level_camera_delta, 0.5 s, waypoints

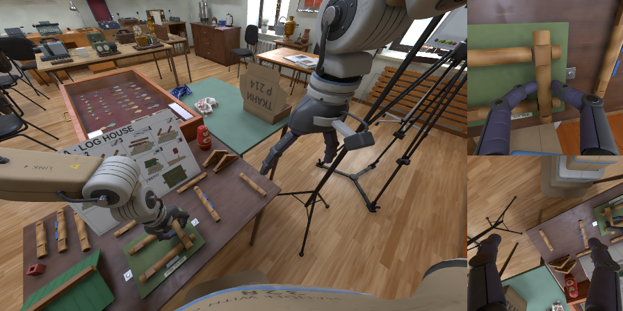R 135 253 221, 0 100 0, -98 0 -22, 126, tips 0 -74 146, 0 74 147. L -182 550 193, 12 99 12, 73 -17 66, 16, tips 0 15 145, 0 -17 146. Base. Head -13 46. Camera 593, 0 72 69, 100 0 0

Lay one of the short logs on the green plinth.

R500500500 L500502500500500500485t500488495i500518492 B500500500
